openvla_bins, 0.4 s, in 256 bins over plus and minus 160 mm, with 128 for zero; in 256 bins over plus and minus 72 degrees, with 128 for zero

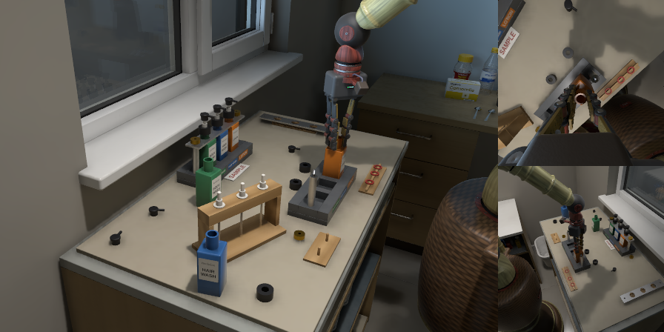R 229 -68 1236, -4 89 46, 95 -11 30, 21. Base. Camera 655, 3 -88 -47

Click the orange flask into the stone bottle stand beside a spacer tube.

126 118 124 128 128 128 23 128 128 128
